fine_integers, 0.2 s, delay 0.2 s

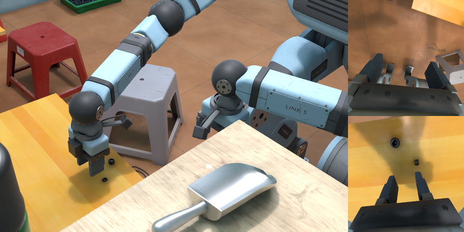R 780 -230 51, 0 0 -100, 0 100 0, 40. L 590 13 176, 0 0 -100, 0 -100 0, 94. Camera 1239 480 861, -57 -54 -62, -72 69 6
77976,-22966,5096,-15,-31409,-12,4034,58955,1302,17620,-31414,-6,1,9400

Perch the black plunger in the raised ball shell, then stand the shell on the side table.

78229,-20001,2466,-13,-31416,0,2434,58956,1292,17604,-31415,-4,1,9400
